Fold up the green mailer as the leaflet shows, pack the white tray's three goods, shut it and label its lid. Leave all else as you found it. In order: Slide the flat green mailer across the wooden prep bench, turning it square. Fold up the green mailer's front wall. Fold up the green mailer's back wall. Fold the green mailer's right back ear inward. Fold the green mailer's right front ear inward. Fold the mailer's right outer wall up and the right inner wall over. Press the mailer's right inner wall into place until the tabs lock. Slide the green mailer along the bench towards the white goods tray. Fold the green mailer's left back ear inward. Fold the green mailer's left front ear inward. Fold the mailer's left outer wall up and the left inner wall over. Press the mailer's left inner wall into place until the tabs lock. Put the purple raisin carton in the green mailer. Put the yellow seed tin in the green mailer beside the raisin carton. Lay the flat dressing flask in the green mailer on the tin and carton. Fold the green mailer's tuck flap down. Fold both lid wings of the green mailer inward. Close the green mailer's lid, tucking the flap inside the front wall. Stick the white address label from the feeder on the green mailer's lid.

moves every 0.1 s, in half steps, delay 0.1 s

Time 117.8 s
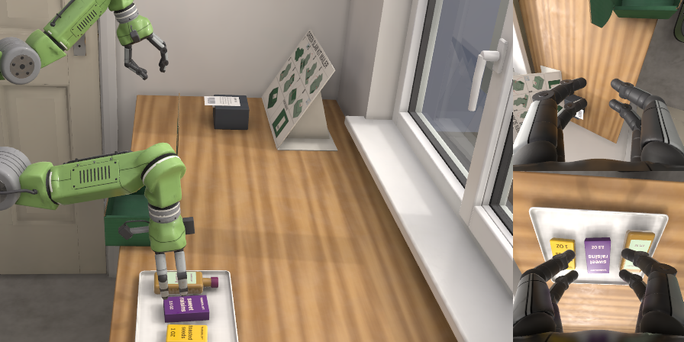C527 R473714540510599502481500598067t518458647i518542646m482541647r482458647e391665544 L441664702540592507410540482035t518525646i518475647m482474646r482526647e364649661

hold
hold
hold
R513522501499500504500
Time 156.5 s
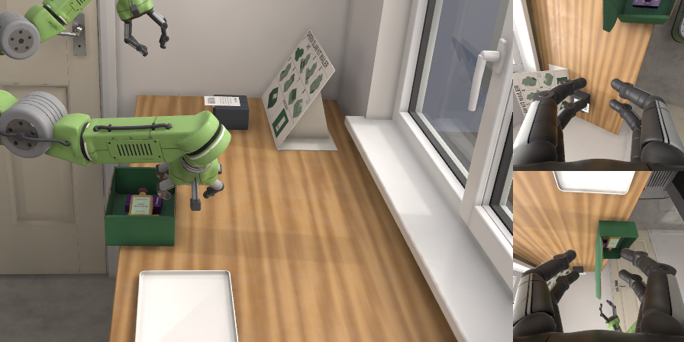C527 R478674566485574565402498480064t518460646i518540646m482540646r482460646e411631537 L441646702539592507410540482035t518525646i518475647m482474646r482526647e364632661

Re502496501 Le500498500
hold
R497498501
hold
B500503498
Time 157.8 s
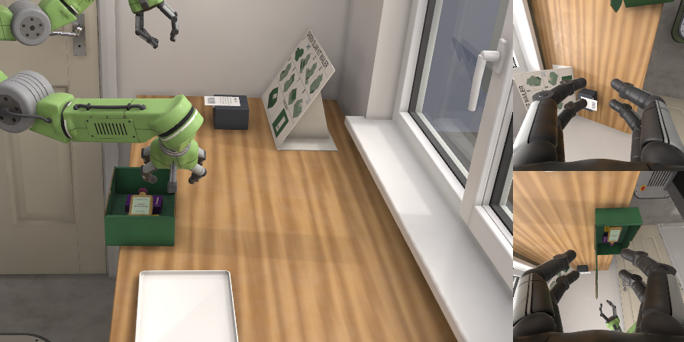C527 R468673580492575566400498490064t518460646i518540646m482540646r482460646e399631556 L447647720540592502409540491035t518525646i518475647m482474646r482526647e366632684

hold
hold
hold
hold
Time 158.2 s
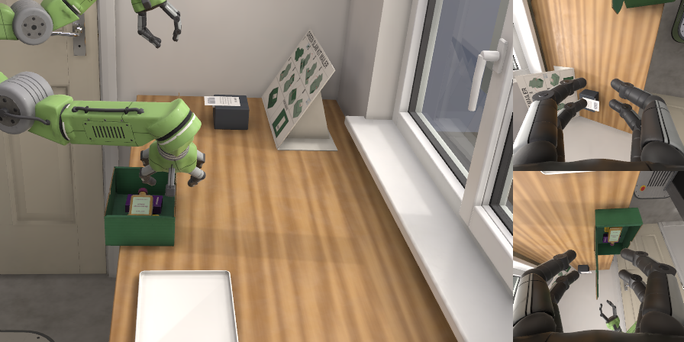C527 R469674576492574567400498491064t518460646i518540646m482540646r482460646e399631557 L448646716540592503409540493035t518525646i518475647m482474646r482526647e366632684

hold
hold
hold
hold
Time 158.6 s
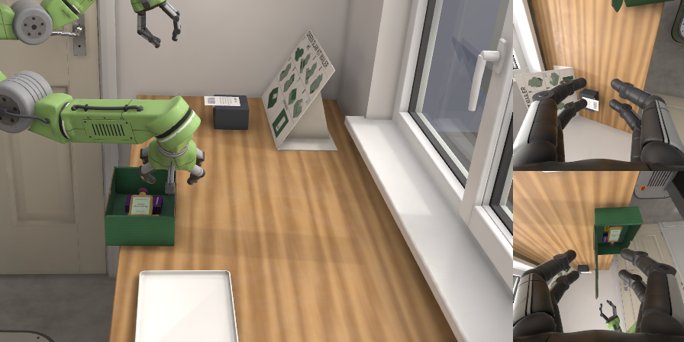C527 R468674578492574566400498491064t518460646i518540646m482540646r482460646e399631557 L448647718540592503409540492035t518525646i518475647m482474646r482526647e366632685

R499500493
R497500497t500502500i500498500m500498500r500502500 L499498493498500499500
R497504503t500507500i500493500m500493500r500507500 L504508474480504503500e513494510
R498510510499500497500t500512500i500488500m500488500r500512500 L514520449456508508500e525486519
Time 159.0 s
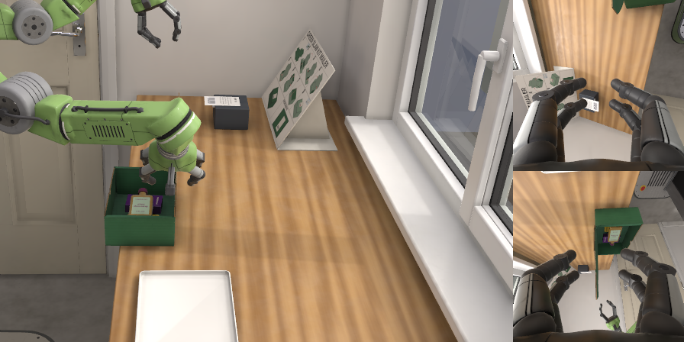C527 R468674577492574567400498491061t518462646i518539646m482539646r482462646e399631557 L449647714539592497408539491035t518525646i518475647m482474646r482526647e367631685

R501516513500500496500t500512500i500488500m500488500r500512500 L521526437444512512500e531482525
R501518513t500502500i500497500m500497500r500503500 L522526434440512510500
R500516511501500496500t500506498i500491498m500491498r500509498 L522528429438512510500
R499516508t500503500i500497500m500497500r500503500 L521528426438512510500
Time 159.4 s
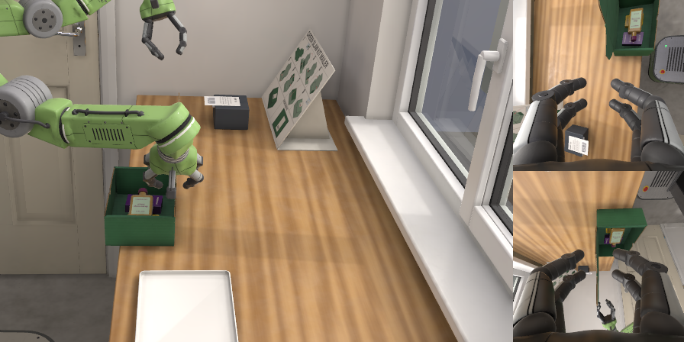C527 R469678580494574567400500491043t518471646i518530646m482530646r482471646e398634558 L453652701531586460405527485035t518525646i518475647m482474646r482526647e371628689

R498510506t500505499i500494499m500494499r500506499 L521528426438512510500
R497502501499500497500t500499501i500501501m500501501r500499501 L521528426438512510500
Rt500502500i500496500m500496500r500504500 L521528426438510510500
Rt500507499i500490498m500490498r500511498 L521530426438510510500
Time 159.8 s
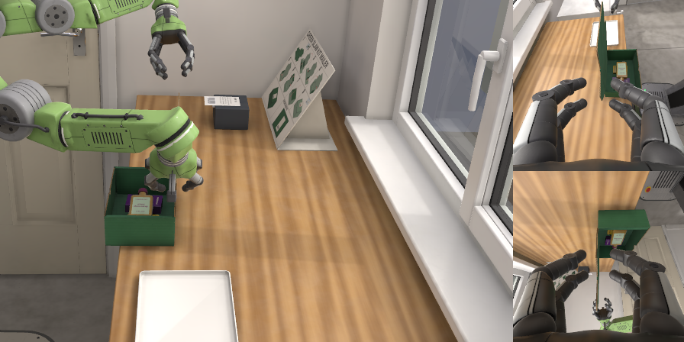C527 R469680581495574567400502491035t518475646i518525646m482525646r482475646e397636559 L458659682518557420402511485035t518525646i518475647m482474646r482526647e380627693

Rt500500501i500500501m500500501r500499501e503498499 L522532425438512510500e550526509
Ri500503501m500503501r500496501 L521530426440510510500
L514520449460506508500
R496498499t500498500 L504506478484502502500
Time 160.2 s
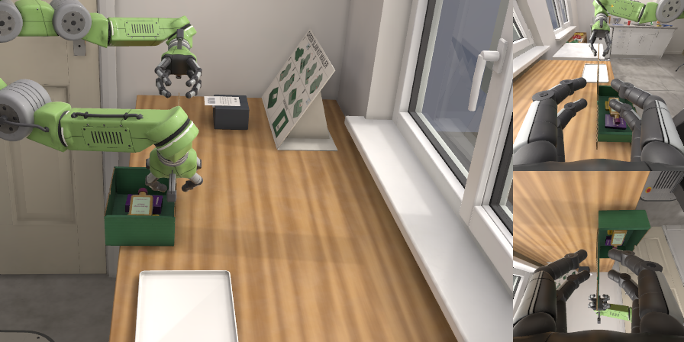C527 R469680581495575566400502491032t518476647i518523646m482523647r482476647e397636559 L462664668508524403400498491035t518525646i518475647m482474646r482526647e388631695

L496498494
hold
hold
hold
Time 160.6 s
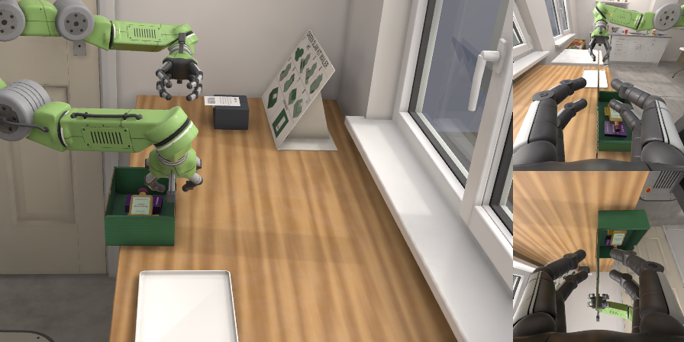C527 R469680581495574567400502491034t518475647i518525647m482525647r482475647e397636559 L462664667508521403400498491035t518525646i518475647m482474646r482526647e390631695

R501500503
R500500504
hold
hold
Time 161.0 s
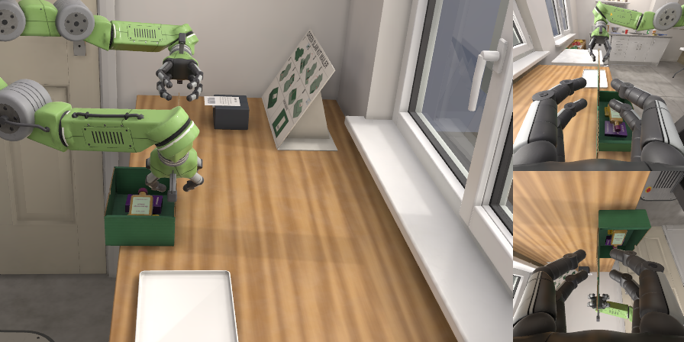C527 R470680581495574567400502491034t518474647i518525647m482525647r482475647e397636559 L463664667508521403400498491035t518525646i518475647m482474646r482526647e390631695

hold
hold
hold
hold
L499504491499500497500t500495500i500505500m500504500r500495500
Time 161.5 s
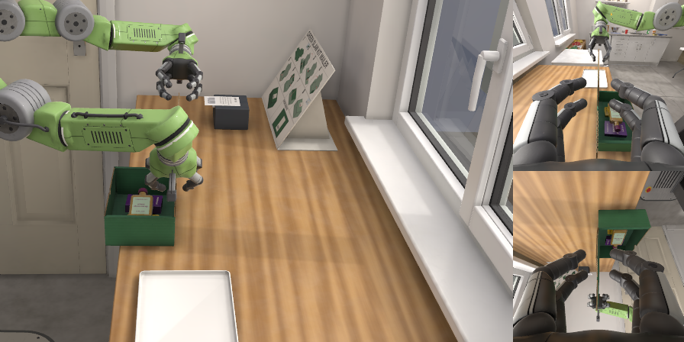C527 R469680581495574567400502491034t518474647i518525647m482525647r482475647e397636559 L463664667508521403400498491035t518525646i518475647m482474646r482526647e390631695

L499508482499500493500
L499510470i500505500m500504500r500494500
L500508461t500495500i500505500m500504500r500494500
L499506459i500505500m500504500r500494500
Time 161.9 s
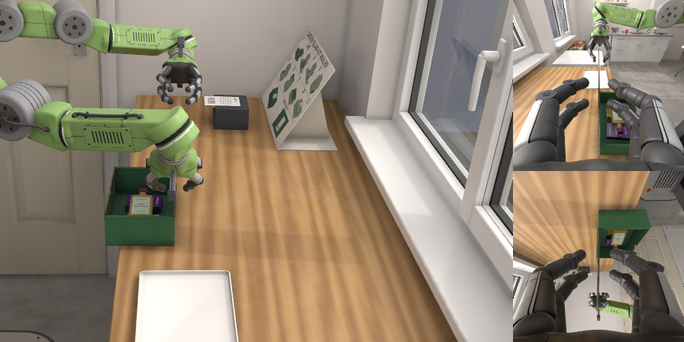C527 R469680581495574567400502491034t518474647i518525647m482525647r482475647e397636559 L463666663509520403400501491026t518521646i518479647m482478646r482521647e389633693

L500506463t500496500i500505500m500504500r500494500
L499504476t500495500i500505500m500504500r500494500
L499502487i500505500m500504500r500494500
Lt500496500i500505500m500504500r500494500
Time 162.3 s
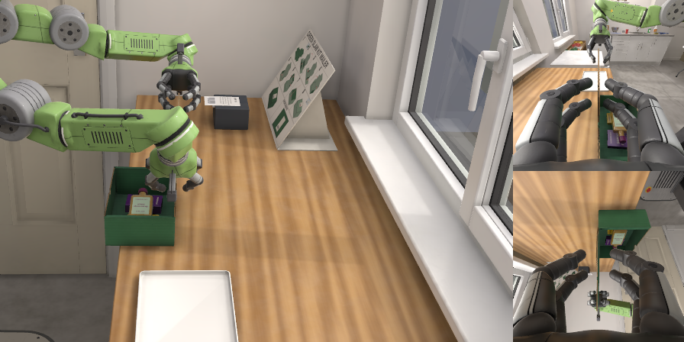C527 R469680581495574567400502491034t518474647i518525647m482525647r482475647e397636559 L464667655509521403400501491014t518515646i518485647m482483646r482514647e388635689

L496498499500500496500t500495500i500505500m500504500r500494500
L483502500502500475500i500505500m500504500r500494500
L470504499505500450500t500495500i500505500m500504500r500494499
L463506496505500439500t500495500i500501499m500505500r500499499
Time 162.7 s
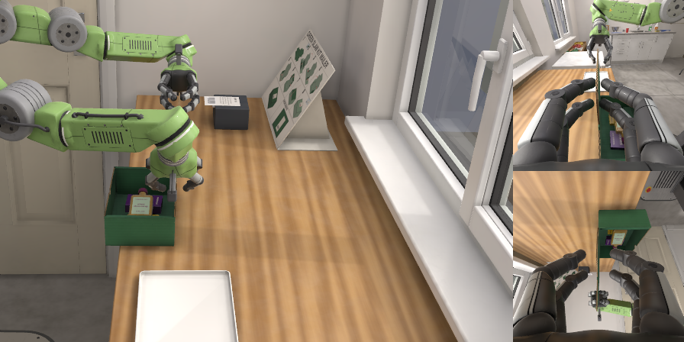C527 R470680581495574567400502491034t518474647i518525647m482525647r482475647e397636559 L462668655511520403401514491005t518509646i518489647m482487646r482509648e383639688

L463508496506500438500i500501499m500505500
L469514496506500438500t500497500m500505500
L475518497506500438500m500505500
L477522497504502437500t500499499i500508497m500502499r500493497
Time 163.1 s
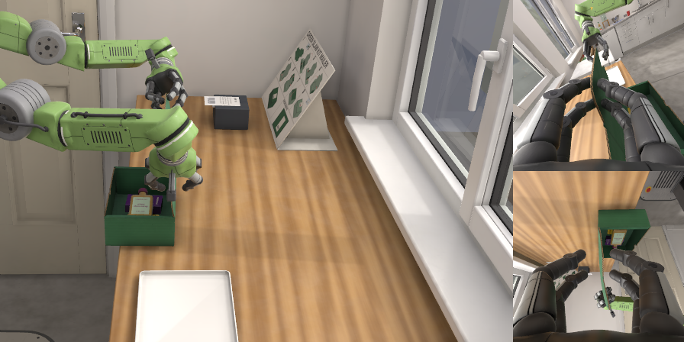C527 R469680581495574567400502491034t518474647i518525647m482525647r482475647e397636559 L456669654521517404418557492006t518505646i518483648m482492647r482512648e372647684

L481526499506502436500t500492496i500520492m500511494r500482492
L494528500506500436500t500484491i500534484m500521487r500471485
L504534500506500436500t500480488i500543477m500529481r500464478
L507536503506500438500t500485490i500538478m500529481
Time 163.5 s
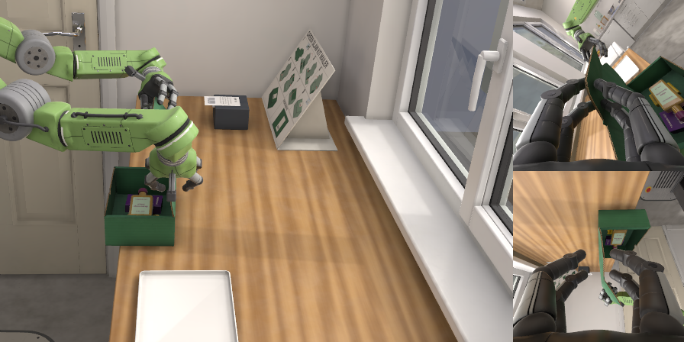C527 R469680581495574567400502491034t518474647i518525647m482525647r482475647e397636559 L453673654527509404453588496000t518498643i518485648m482495645r482508647e368653683

L502538501506500438500i500536479m500530480r500469480
L499538502507500438500m500530481r500471482
L499538502507500440500i500535480
L499538502507498440500t500484490r500474483
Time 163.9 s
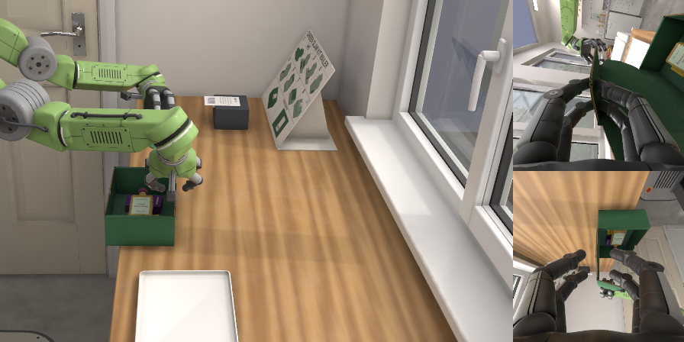C527 R469680581495574567400502491034t518474647i518525647m482525647r482475647e398636559 L455679654529500404500600499000t518499644i518486647m482491646r482504646e370656684

L499540502507498440500
L502538501507500440500t500483489i500534481m500534479r500477485
L504534501506500447500
L502526501504500467500i500533481r500480487
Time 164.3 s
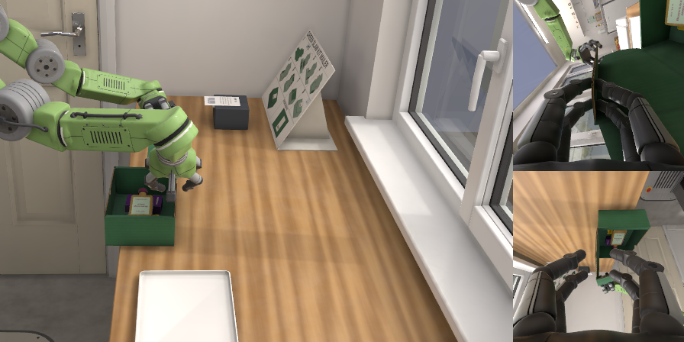C527 R469680581495574567400502491034t518474647i518525647m482525647r482475647e398636559 L456684654527490404545589503000t518499644i518487647m482489646r482501645e376657686

hold
hold
L497508501
hold
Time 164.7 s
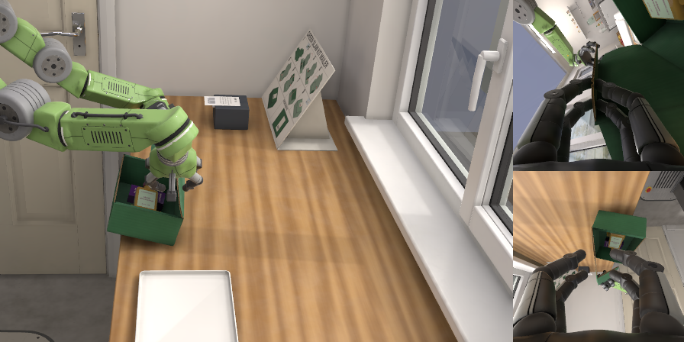C527 R469680581495574567400502491034t518474647i518525647m482525647r482475647e398636559 L456686654527488404553585504000t518499644i518487647m482489646r482502645e378657687

L496506500503502503500t501487492i500526487m500528485r500485491
L494500500500502522500t500495497i500509496m500510496r500495497
L491492501498502542500t500501500i500499500m500500501r500501500
L489488500497502551500t500501500i500499500m500499500
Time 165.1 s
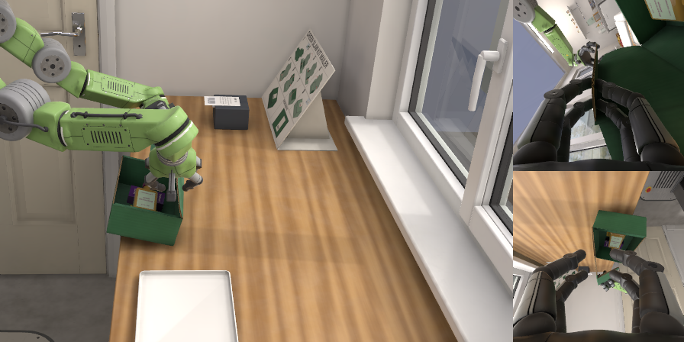C527 R469680581495574567400502491034t518474647i518525647m482525647r482475647e398636559 L456685654527489404548588504000t518500644i518487647m482488647r482502645e376657686

L488484497497502551500t500502500i500499500m500501499r500503501
L493484497497500544500t500502500i500499500m500501499r500504501
L494486498497500535500t500508501i500496499m500498499r500509501
L494486500496500531500t500515502i500491498m500491499r500515501
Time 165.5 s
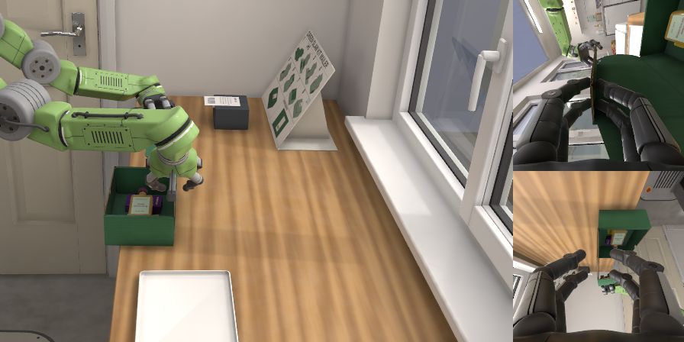C527 R469680581495574567400502491034t518474647i518525647m482525647r482475647e397636559 L455682654529497404515599502004t518502644i518483648m482484647r482503645e370658684

L496486500497502529500t501520502i500486498m500484499r500519501
L498484499497502529500t501516501i500487498m500487499r500515501
L496484500497500529500i500492499m500495500r500510501
L487486510497500525500t500504500i500501500m500502500
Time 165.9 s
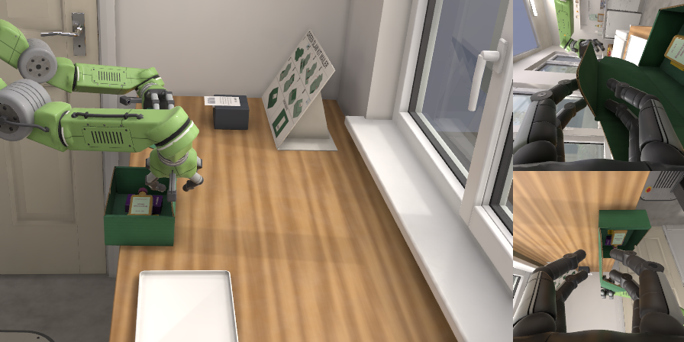C527 R469680581495574567400502491034t518474647i518525647m482525647r482475647e397636559 L454679654529502404492600499035t518521646i518470646m482472646r482521646e368656683

L481486525497500518500i500505501r500502500
L475486550498500510500i500507501
L477488568503504499500m500502500
L491494559513514477500
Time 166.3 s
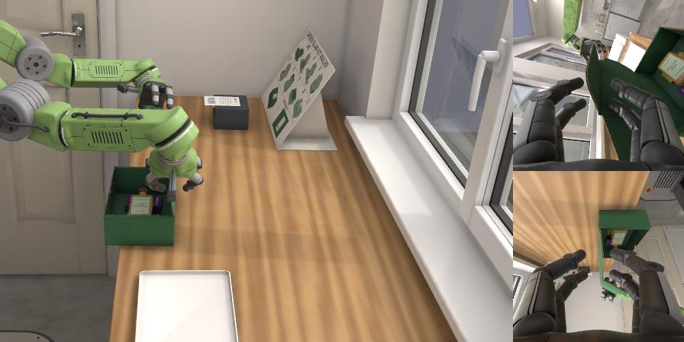C527 R469680581495574567400502491034t518474647i518525647m482525647r482475647e397636559 L451676660529504404478597498038t518525646i518471647m482473646r482525647e366655684

L509496542524526456500
L517496533530532445500
L519496529533532444500
L515496527532532446500
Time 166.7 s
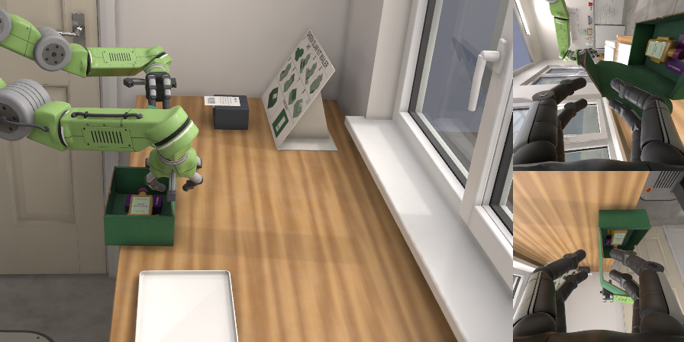C527 R469680581495574567400502491034t518474647i518525647m482525647r482475647e397636559 L451676671516513402506599514035t518525646i518474647m482475646r482525647e377650693

L513494527532532446500
L513494527532532446500
L511494526532530446500e532468511
L511496522532530446500e525468503
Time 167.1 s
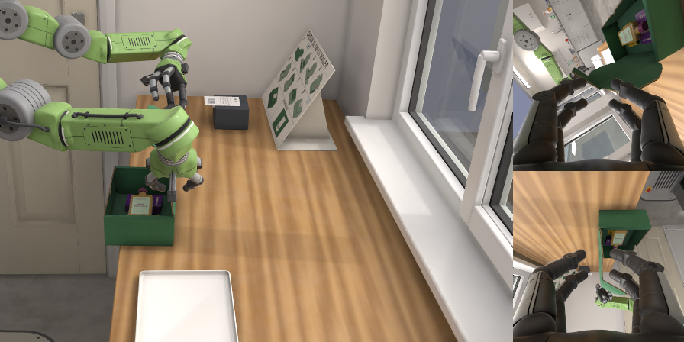C527 R469680581495574567400502491034t518474647i518525647m482525647r482475647e397636559 L455676677502532405549582529035t518525646i518474647m482475646r482525647e387643698

Re504506500 L511500515532530448500e516476498
L509506510531528450500e506488490
L506508507531528450500e497504486
L506510500528528451500
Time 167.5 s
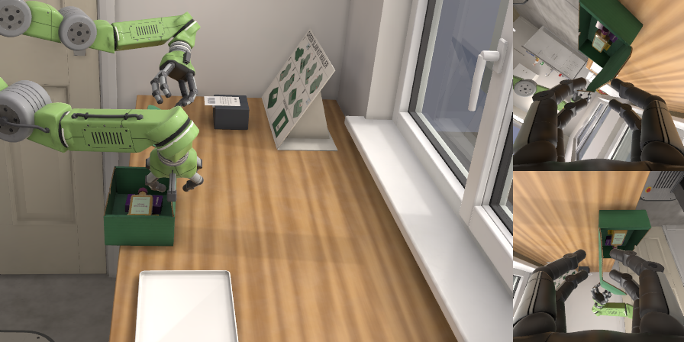C527 R469680581495574567400502491034t518474647i518525647m482525647r482475647e397636559 L457677681498554416583548529035t518525646i518474647m482475646r482525647e390638698

L504512495528528451500
L504514495528528451500
L504514495526526457500
L501508496515516474500
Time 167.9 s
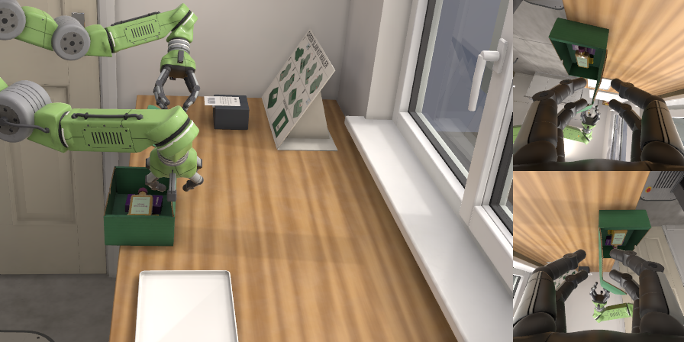C527 R469680581495574567400502491034t518474647i518525647m482525647r482475647e397636559 L459681681505570429598509515035t518525646i518474647m482475646r482525647e387644693

hold
L497498501501500498500
L497498501
hold
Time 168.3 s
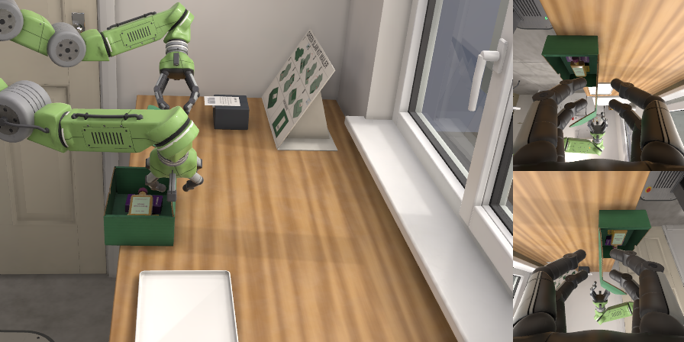C527 R469680581495574567400502491034t518474647i518525647m482525647r482475647e397636559 L460682681508574434600496508035t518525646i518474647m482475646r482525647e385647691

hold
hold
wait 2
R487516521501502496500t500505500i500495500m500495500r500505500 L493510491499500497500t500496500i500505500m500504500r500495500
R480534539503502493500 L488522482500500496500
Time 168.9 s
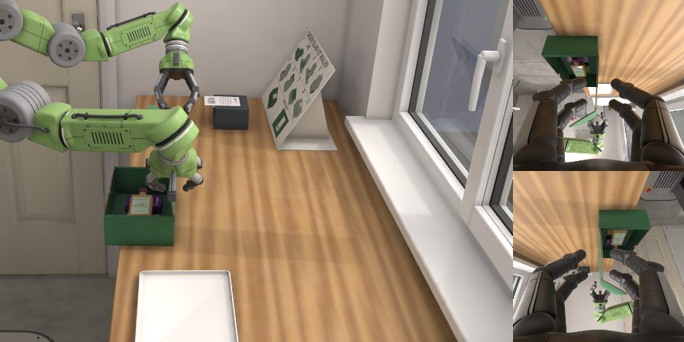C527 R469680582496574567400502491034t518475647i518525647m482525647r482475647e397636559 L460682681509574434600496509035t518525646i518474647m482475646r482525647e385647691

R483540543500500494500t500505500i500495500m500495500r500505500 L491530475t500496500i500505500m500504500r500495500
R492534536t500505500i500495500m500495500r500505500 L497532471t500496500i500505500m500504500r500495500
R496534531t500505500i500495500m500495500r500505500 L501532470t500496500i500505500m500504500r500495500
R498530527t500505500i500495500m500495500r500505500 L505528472t500496500i500505500m500504500r500495500
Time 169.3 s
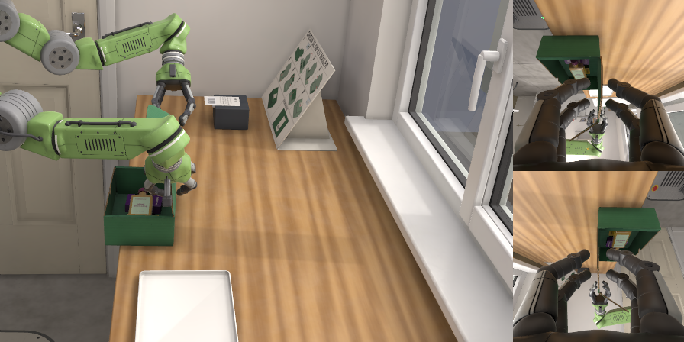C527 R467690591498574567401506491020t518482647i518518647m482518647r482481647e392644563 L459690675510574433599495509022t518519646i518481647m482480646r482518647e382652687

R499520519t500505500i500495500m500495500r500505500 L504520480t500496500i500505500m500504500r500495500
R498510510t500505500i500495500m500495500r500505500 L500510489t500496500i500505500m500504500r500495500
R497502503t500505500i500495500m500495500r500505500 Lt500496500i500505500m500504500r500495500
R496500500501504498500t500505500i500495500m500495500r500505500 L494498498501496498500t500496500i500506500m500504500r500495500
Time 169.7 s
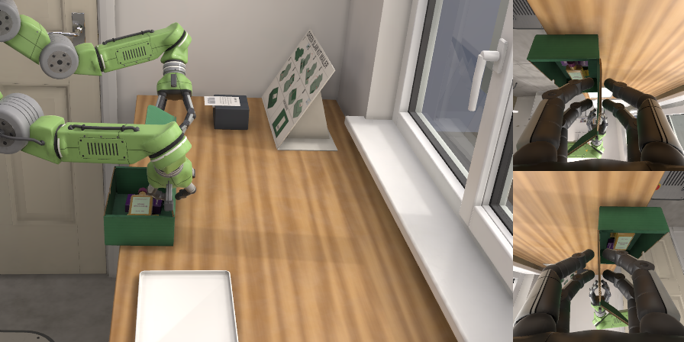C527 R467693594498574567401506491010t518488647i518513647m482513647r482486647e391646564 L460693672510574433600495508013t518515646i518486647m482484646r482513647e382653686

R491500501503522499500t500505500i500495500m500495500r500505500 L491498496499478497500t500496501i500506500m500504501r500495500
R487498501502540501500t500505500i500495500m500495500r500505500 L489500496498458499500t500496501i500506500m500504501r500495500
R483498504504550501500t500501500i500495500m500499500r500506500 L485500494497450501500t500496500i500506500m500505500r500495500
R485498505504552500500t500505497i500494497m500492496r500506497 L486498492496450499500t500500499m500506500r500496500
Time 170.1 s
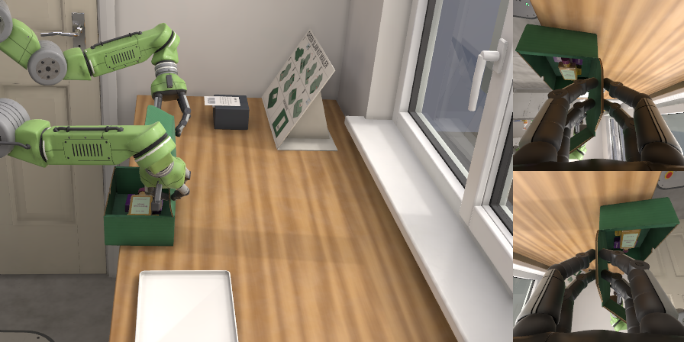C527 R466693594512574567401505512001t518491648i518508647m482510648r482492647e384649565 L459693671524574437595494529002t518511647i518493647m482488647r482508647e375657684

R491500507504550500500t500514492i500483490m500479489r500517490 L494500489496450499500t500497499i500502499m500503499r500499499
R500502511504550500500t500524487i500474483m500468481r500526483 L501502487496450500500t500488494i500512493m500514493r500488493
R506500513504552500500t500525485i500473482m500466479r500528481 L507502483496450500500t500478490i500524485m500525486r500476486
R507500516504552500500i500474484r500528482 L507502481496448499500t500473485i500530479m500532480r500468479
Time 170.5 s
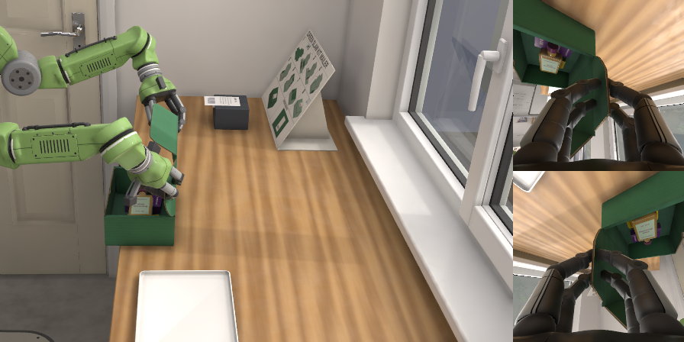C527 R465693595536572559412505548000t518492646i518504645m482509646r482495645e368655568 L459693670546572448578495562000t518511647i518497645m482491647r482506646e360663678

R508500518504552500500t500524486m500468480 L511502478496448499500i500529481r500469480
R510500519504552500500 L513502477496450499500
R511502522505552498500 L516502476495450496500t500475486
R514502523504552495500 L519502475495448496500
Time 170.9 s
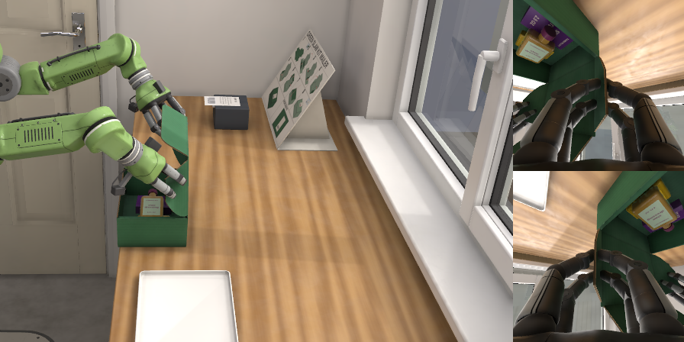C527 R468693598556571543437503578000t518492646i518505645m482508646r482495645e357657571 L462694667562571468549496587000t518510646i518497645m482492646r482505646e350666672

R516502524505550493500 L519504475496448494500
R516502524507550494500 L520504476495450491500
R514504525508550490500 L519506473494452489500
R512506524507550488500 L517508473494452487500
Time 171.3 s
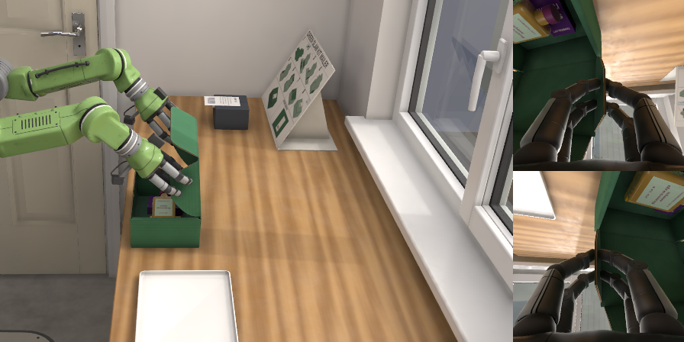C527 R472694601570568520471501596000t518492646i518505645m482507646r482495645e353658573 L467694663573568492513498599000t518509646i518497645m482492646r482505646e345666670

R512508524509546484500 L515510474493454484500
R511510522508542480500 L515514478494460478500
R507518514507526466500 L510522485496474466500
R503528508505512455500 L504532491501488455500
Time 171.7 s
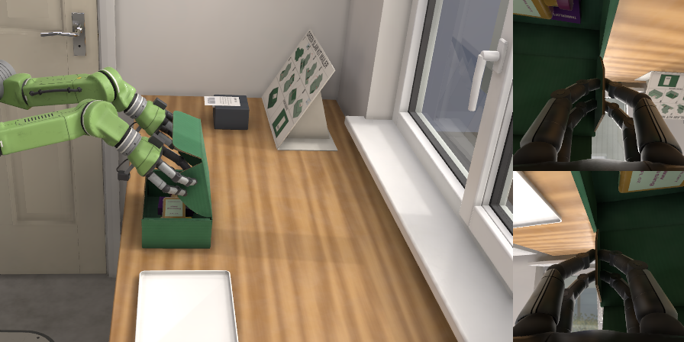C527 R475697604584554498504497600000t518493646i518505645m482507646r482495645e352661574 L471697659583553516479504598000t518509646i518497645m482492646r482505646e344668669

R495530502503500454500 L496534494504500457500
R491530501501496460500 L493534497505506461500
R494530500500494463500 L492536499506506464500
R496528500499494465500 L494536500506506468500
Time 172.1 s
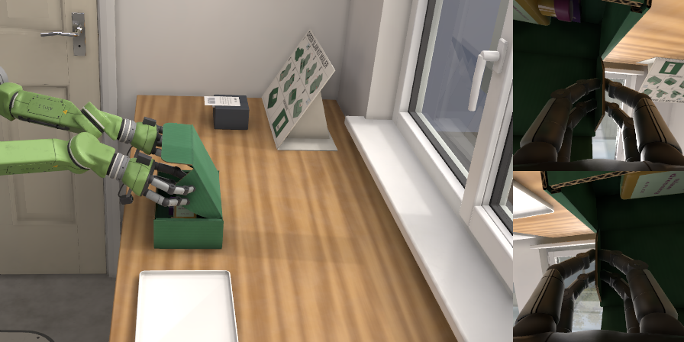C527 R474702604596530499503494600000t518493646i518505645m482507646r482494645e348665572 L470701659594529516481506598000t518509646i518497645m482492646r482505646e339670670

R494528500500494468500 L494536500506506470500
R494526500499496470500 L494534500505504472500
R495516502497496480500 L493526495503504482500
R498504506499496491500 L497514497503504493500
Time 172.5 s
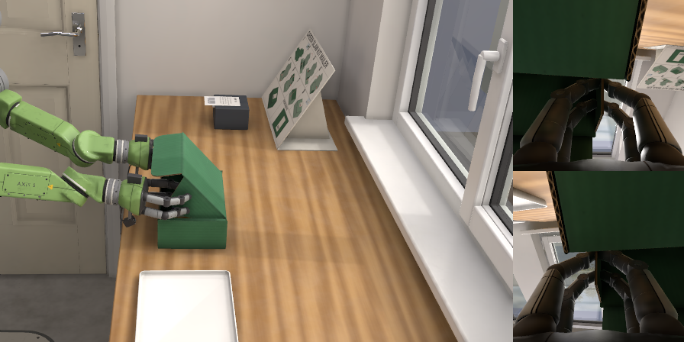C527 R473708604600508502498495600000t518493646i518505645m482507646r482494645e348670572 L469707659599507514486506599000t518508646i518496646m482493646r482505646e339671670

Lm500529482
hold
Lt500479489i500527483m500526485r500472483
L495506496t500490496i500513494m500512495r500486494
L488506493500498500500t500501500i500500501m500500501r500499500
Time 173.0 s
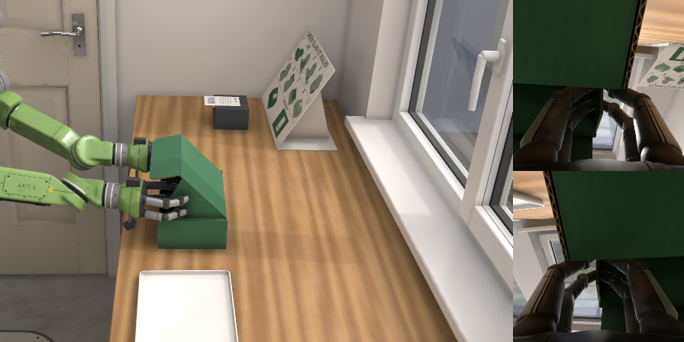C527 R473708604600506503497494600000t519493646i518506645m482506646r482494645e348671572 L468707659599505513487505599000t518509646i518496646m482493646r482506646e339671670

L484506491i500499500m500499500r500501500
R499496502 L485504494t500501499i500499499m500498499r500501499
L488502497t500501499i500498499m500497499r500500499
L489500500t500503499i500496499m500495499r500501498
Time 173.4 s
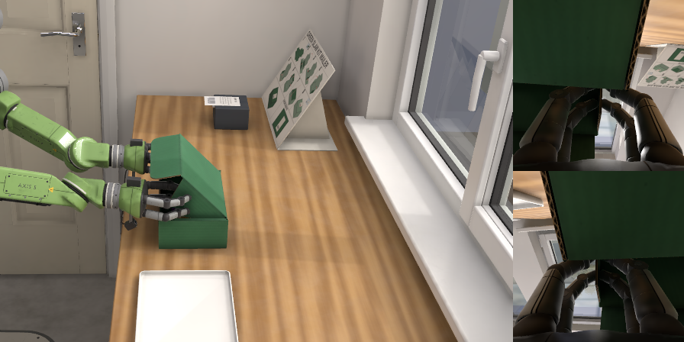C527 R473708604600506503497494600000t519493646i518506645m482506646r482494645e348671572 L466708658599505514486506599002t518512647i518494646m482492646r482510647e338671671

L477500497t500509500i500487501m500490501r500509499
L461498495502500501500t500516500i500482501m500485501r500517499
L444496501508502512500t500522499i500479501m500481501r500524499
L434494510517508526500t500519500i500480500m500480501r500521500
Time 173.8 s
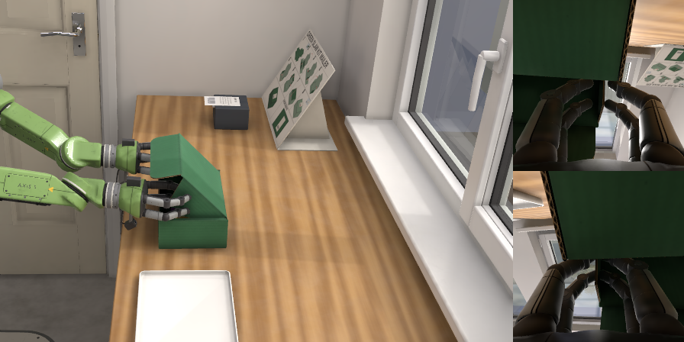C527 R473708604600506503497494600000t519493646i518506645m482506646r482494645e348671572 L458708657599509513487502599034t518528647i518478647m482478646r482525646e330671674

L440490526522508532500t500516500i500480500m500480500r500518500
L471490562519492529500t500514501i500480500m500481500r500515501
L502492591513472527500t500512500i500483500m500484500r500514501
L515490592504464527500
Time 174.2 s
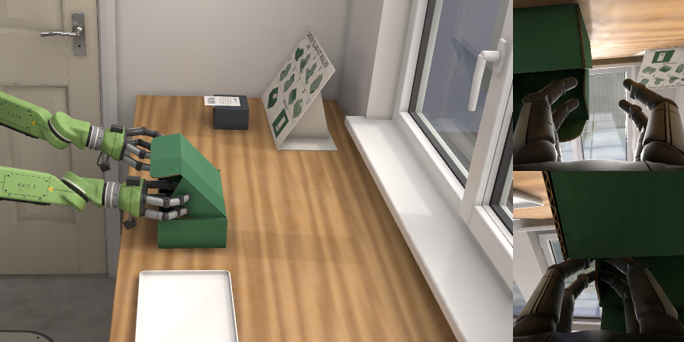C527 R473707604600506503497495600000t519493646i518506645m482507646r482494645e348671572 L451707667595527518485488598072t518545647i518458647m482458647r482543647e320668676

L516480573493464527500r500505500
L514462545476464527500t500501500
L514446519462464526500
L516434498450466523500e571504485
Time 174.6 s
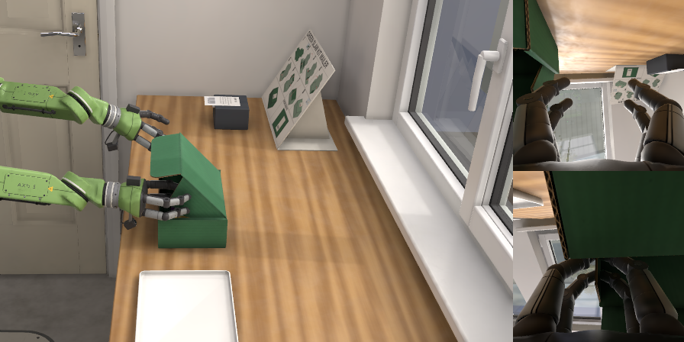C527 R473708604600506503497495600000t518493646i518506645m482507646r482494645e348671572 L454699681578550536460497591085t518551647i518450647m482450647r482550647e329668672

L517426485444466521500e584502484
L517424483442466520500
L517426483444464521500
L516428481445464523500
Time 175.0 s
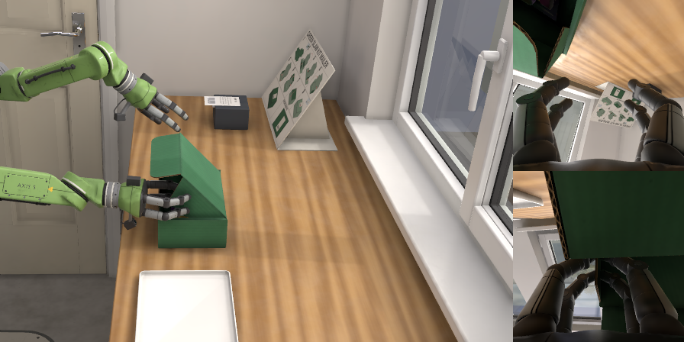C527 R473708604600506503497495600000t518493646i518505645m482507646r482494645e348671572 L457684677562574527437526573085t518551647i518450647m482450647r482550647e347667669

L517436473449464525500
L520454456457460528500
L521474437465458533500
L524492419474458539500
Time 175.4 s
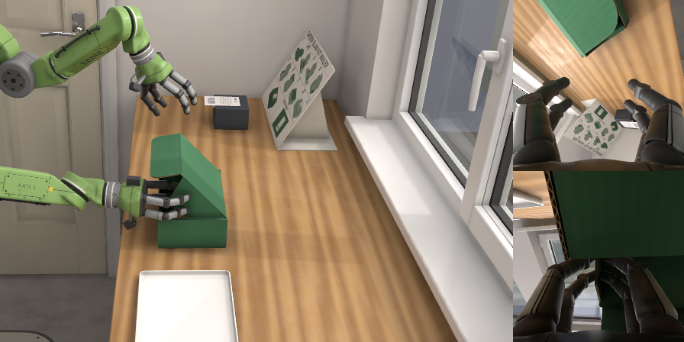C527 R473708604600506503497495600000t518493646i518505645m482507646r482494645e348671572 L460676669543589515418532547085t518551647i518450647m482450647r482550647e364660668

L525506406479458541500
L523512399483458543500
L522514401483460543500
L521514405484462541500
